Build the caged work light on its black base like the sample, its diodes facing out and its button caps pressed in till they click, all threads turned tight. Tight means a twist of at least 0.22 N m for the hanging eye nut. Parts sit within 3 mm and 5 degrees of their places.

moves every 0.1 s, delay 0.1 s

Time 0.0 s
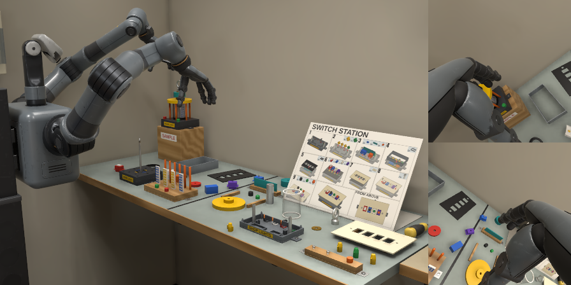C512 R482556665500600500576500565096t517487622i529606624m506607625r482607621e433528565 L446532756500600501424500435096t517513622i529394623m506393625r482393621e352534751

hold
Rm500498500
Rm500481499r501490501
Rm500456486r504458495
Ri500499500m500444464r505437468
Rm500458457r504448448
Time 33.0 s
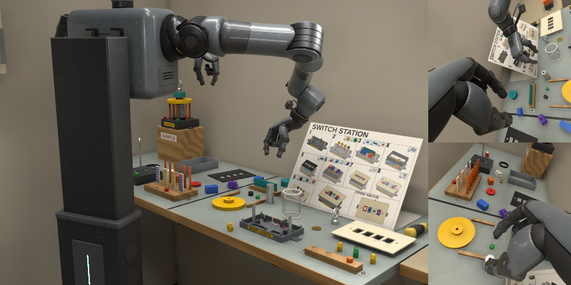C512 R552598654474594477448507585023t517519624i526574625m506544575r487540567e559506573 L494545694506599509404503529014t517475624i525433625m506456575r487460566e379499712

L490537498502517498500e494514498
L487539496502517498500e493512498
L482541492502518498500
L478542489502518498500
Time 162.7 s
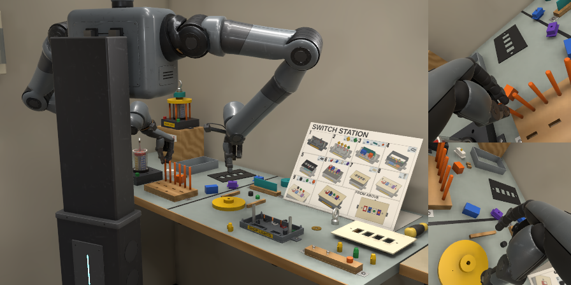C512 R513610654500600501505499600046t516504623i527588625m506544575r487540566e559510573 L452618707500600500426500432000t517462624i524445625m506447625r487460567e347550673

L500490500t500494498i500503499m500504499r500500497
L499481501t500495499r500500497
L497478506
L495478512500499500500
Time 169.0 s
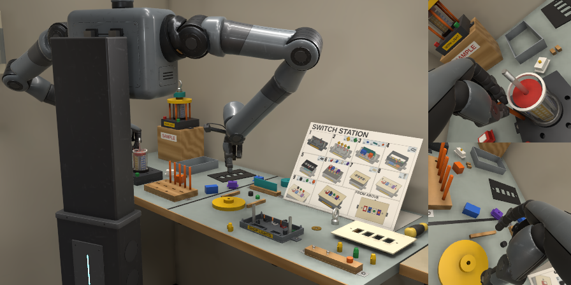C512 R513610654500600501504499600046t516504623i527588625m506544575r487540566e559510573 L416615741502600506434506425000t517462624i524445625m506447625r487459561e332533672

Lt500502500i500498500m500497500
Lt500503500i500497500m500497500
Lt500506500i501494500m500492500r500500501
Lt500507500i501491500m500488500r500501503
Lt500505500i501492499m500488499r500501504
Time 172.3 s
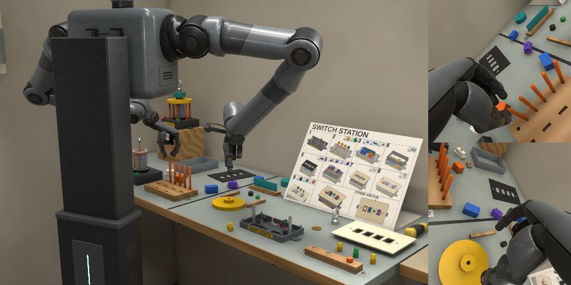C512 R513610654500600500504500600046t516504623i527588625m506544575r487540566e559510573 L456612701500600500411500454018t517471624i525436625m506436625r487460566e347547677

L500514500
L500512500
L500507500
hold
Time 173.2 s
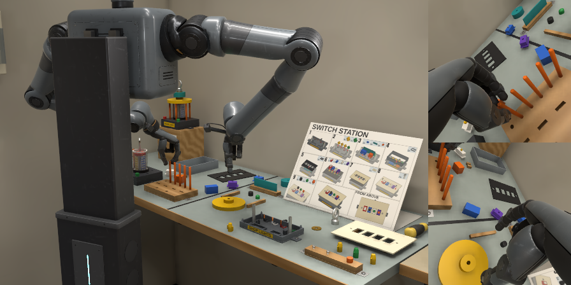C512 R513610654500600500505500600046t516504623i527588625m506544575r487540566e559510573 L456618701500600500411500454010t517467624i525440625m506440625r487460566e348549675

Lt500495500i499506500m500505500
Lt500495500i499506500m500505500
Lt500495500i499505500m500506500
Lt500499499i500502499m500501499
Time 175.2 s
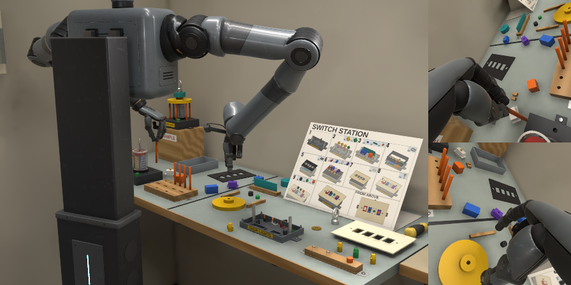C512 R514610654500600501505499600046t516504623i527588625m506544575r487540566e559510573 L436603737502600501400502505000t517461624i524447625m506446626r487458561e346514696

L474511519499513499500
L481509512499509500500
L488506507500505500500
L494504503500503500500
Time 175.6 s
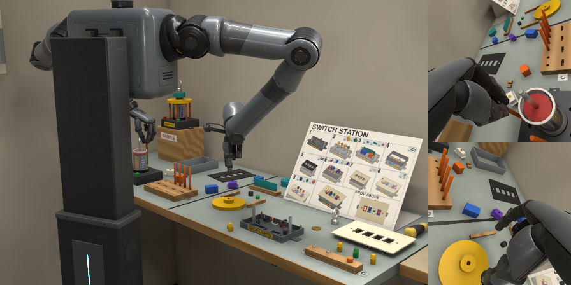C512 R513610654500600500504500600046t516504623i527588625m506544575r487540566e559510573 L427607744503600499402503519000t517461624i524447625m506446626r487458561e347518696

hold
hold
hold
L499504500501500500500
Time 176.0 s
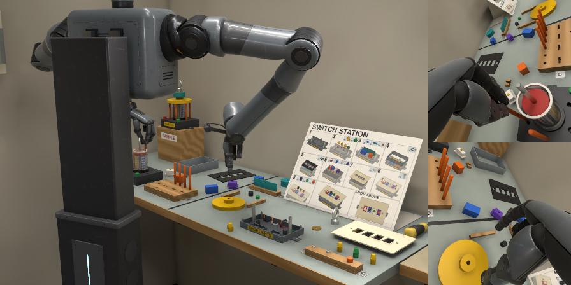C512 R514610654500600500504500600046t516504623i527588625m506544575r487540566e559510573 L427607744503600499402503520000t517461624i524447625m506446626r487458561e348518696

L498508500502500499500
L498508500
L499506500
L500505499
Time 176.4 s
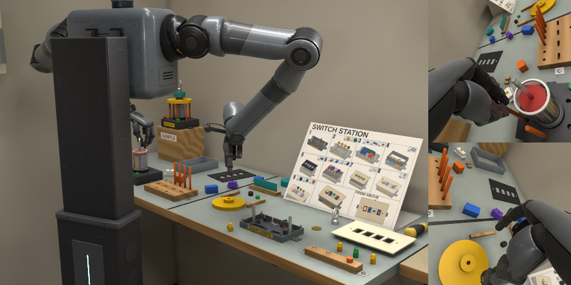C512 R513610654500600501504499600046t516504623i527588625m506544575r487540566e559510573 L426610744504600501402504520000t517461624i524447625m506446626r487458561e348520696

L500504499
L500502500
hold
hold
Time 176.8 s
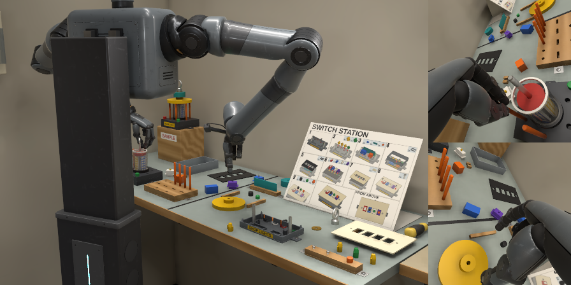C512 R513610654500600500505500600046t516504623i527588625m506544575r487540566e559510573 L426611744504600501402504520000t517461624i524447625m506446626r487458561e348521696

L500503500
L500507500
L500508500
L500507500t501496498m500502498
Lt500499499i500500499m500499499r500501501
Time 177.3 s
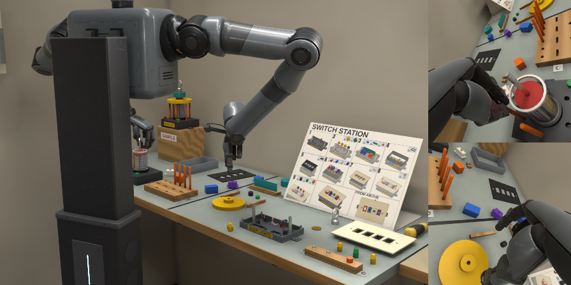C512 R513610654500600500504500600046t516504623i527588625m506544575r487540566e559510573 L426614744504600501402504520000t517461624i524447625m506446625r487458561e349523696

Lt500504499i501494499m500494499r500501503
Lt500508500i501487501m500491500r500501505
Lt500508500i501490500m500492500
L500500500
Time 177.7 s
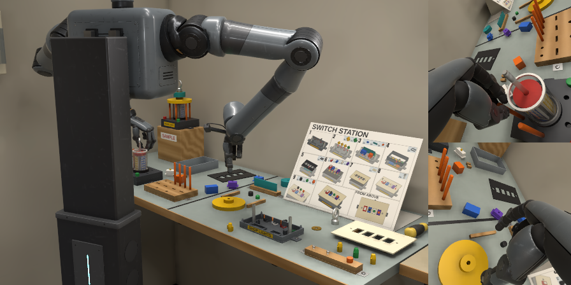C512 R513610654500600500504499600046t516504623i527588625m506544575r487540566e559510573 L426615744504600501402504520011t517466623i525439625m506439625r487460565e349523696

hold
hold
L500498500
L500490500
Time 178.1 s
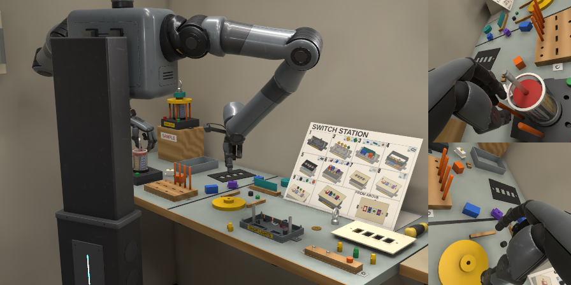C512 R513610654500600500505500600046t516504623i527588625m506544575r487540566e559510573 L426615744504600501402504520018t517470623i525436624m506436625r487460567e349523696

L501481499500498500500
L506476495500494500500e491481500
L513477491500490500500
L523484485500486501500
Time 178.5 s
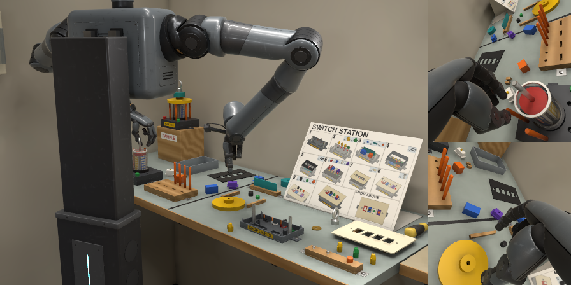C512 R513610654500600500504500600046t516504623i527588625m506544575r487540566e559510573 L428606743504600501401504513018t517470623i525436624m506436625r487460567e345516695

L531493479500483501500
L532498475500482501500
L531500472499483500500
L529501469499483499500
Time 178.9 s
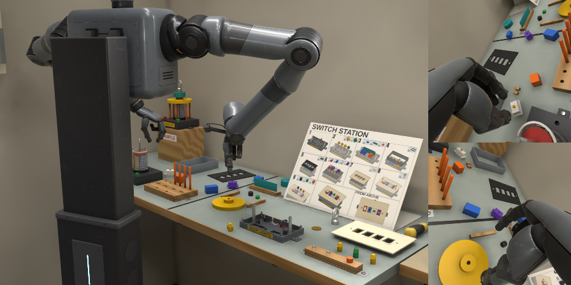C512 R514610654500600500504500600046t516504623i527588625m506544575r487540566e559510573 L441603734501600502401502489018t517470623i525436624m506436625r487460567e346515696

L526503467499482500500
L523503466500481500500
L521503465500481500500
L519504464500481500500
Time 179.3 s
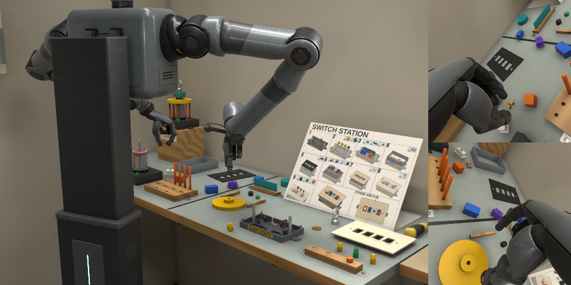C512 R513610654500600500504500600046t516504623i527588625m506544575r487540566e559510573 L452605718501600501407501463018t517470623i525436624m506436625r487460567e346533688

L518505463500482501500
L515505464500483501500
L512505467500485500500
L508504474500489500500
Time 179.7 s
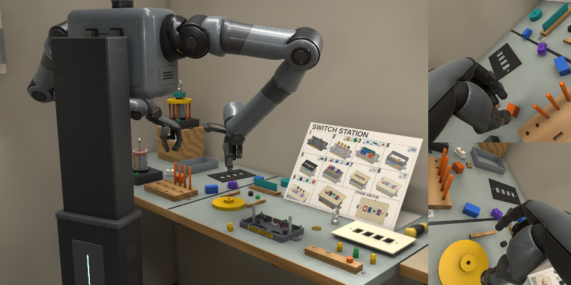C512 R514610654500600500505500600046t516504623i527588625m506544575r487540566e559510573 L460607702500600500421500439018t517470623i525436624m506436625r487460567e351549678

L505502483500493500500
L502501492500497500500
L500501498500499500500
L500501500
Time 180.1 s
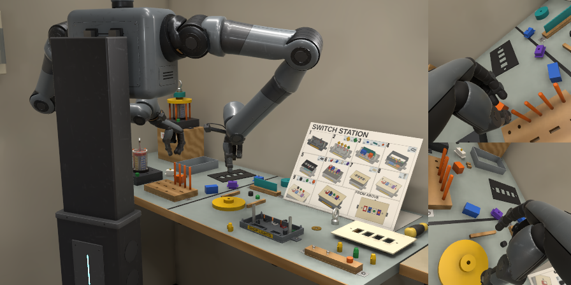C512 R514610654500600501504499600046t516504623i527588625m506544575r487540566e559510573 L462608696500600500427500432018t517470623i525436624m506436625r487460567e353553675

hold
hold
L500506500
L500514500
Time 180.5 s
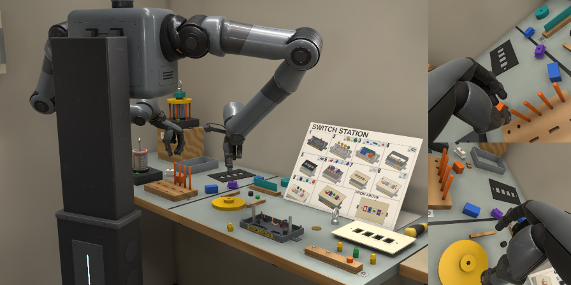C512 R513610654500600501504499600046t516504623i527588625m506544575r487540566e559510573 L462609696500600500427500432018t517470623i525436624m506436625r487460567e353554674

L501518499
L501518499
L500515500
L500512500
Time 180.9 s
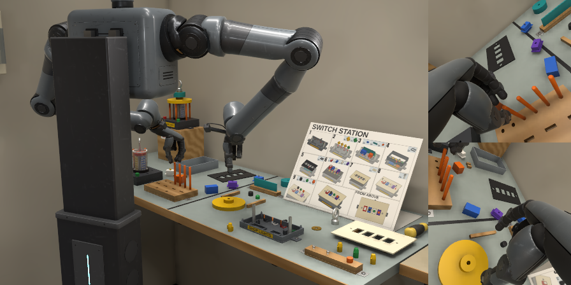C512 R513610654500600500504500600046t516504623i527588625m506544575r487540566e559510573 L462616696500600500426500432018t517470623i525436624m506436625r487460567e354556672

L499508500
hold
L500500500
Lt500499500i500501500m500502500
Lt500496500i500504500m500505500
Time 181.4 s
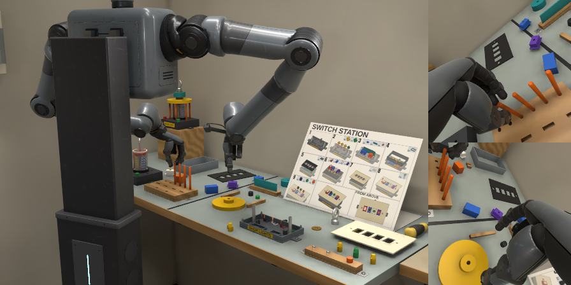C512 R513610654500600500505500600046t516504623i527588625m506544575r487540566e559510573 L462618696500600500426500432017t517470623i525436624m506437625r487460567e354556672

Lm500505500
Lt500496500i500505500m500505500
Lt500496500i500505500m500505500
Li500505500m500505500
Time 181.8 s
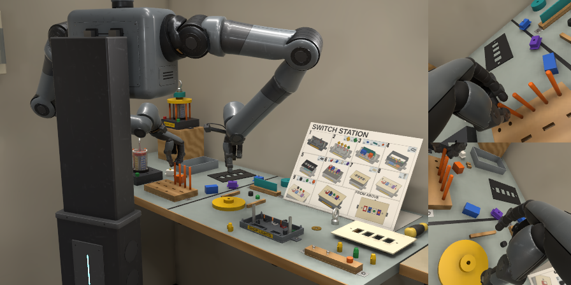C512 R513610654500600500505500600046t516504623i527588625m506544575r487540566e559510573 L462618696500600500426500432007t517465623i525441625m506443625r487460567e354556672

Lt500496500i500505500m500505500
Lt500496500i500505500m500504500
Lt500498500i500505500
Lt500497499i500501499m500502499r500500499
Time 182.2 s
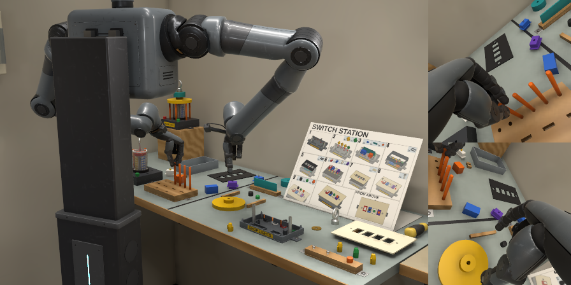C512 R513610654500600500505499600046t516504623i527588625m506544575r487540566e559510573 L462618696500600500426500432000t517463624i524446625m506447625r487460567e354556672

Lr500500497
L500493500t501494498i500502499m500504498
L499484500r500500497
L495481500500498500500i500504499
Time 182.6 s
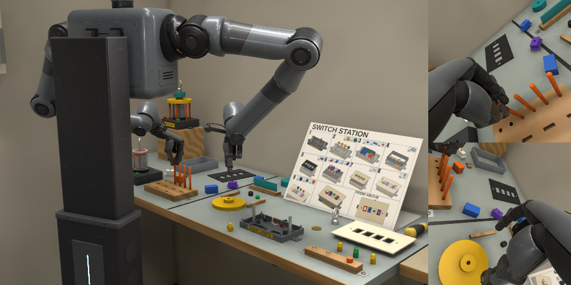C512 R514610654500600500504500600046t516504623i527588625m506544575r487540566e559510573 L462615696500600500426501432000t517462623i524446625m506448625r487460564e354555672

L489483500500495500500e490493501
L478485500500490500500t500496499m500502499r500499499
L468487502500485500500
L464489504500483500500
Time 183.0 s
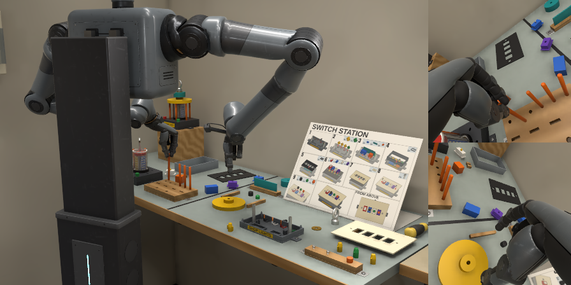C512 R514610654500600500504500600046t516504623i527588625m506544575r487540566e559510573 L453608696501600500437501422000t517462623i524447625m506449624r487459562e347552669

L464490506500483500500
L466492508501483500500e481490487
L468494511501482501500e484491489
L470495514500482501500e488493490
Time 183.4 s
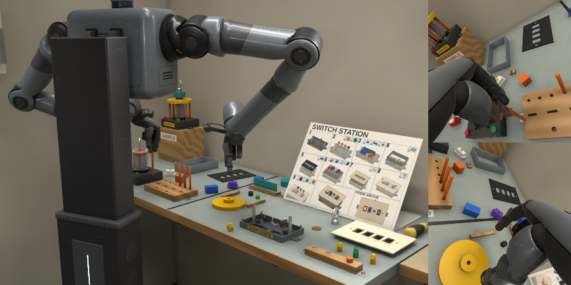C512 R513610654500600501504499600046t516504623i527588625m506544575r487540566e559510573 L438604700501600501460501408000t517462623i524447625m506449624r487459562e338548663

L472496516500482500500e490494491
L473498518501482500500
L474499520501483501500
L476500523500483501500
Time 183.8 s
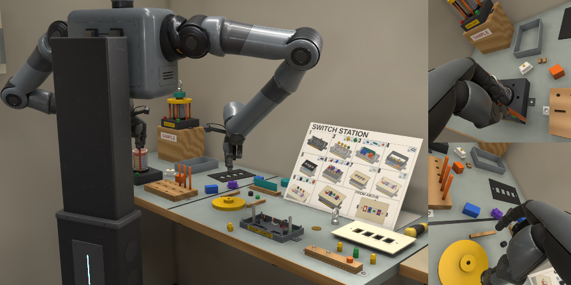C512 R513610654500600501504499600046t516504623i527588625m506544575r487540566e559510573 L426603707500600502486502401000t517462623i524447625m506449624r487459562e334546659

L478502525500482500500
L480504528501482500500e505504502
L482505530501482501500
L485505530501484501500
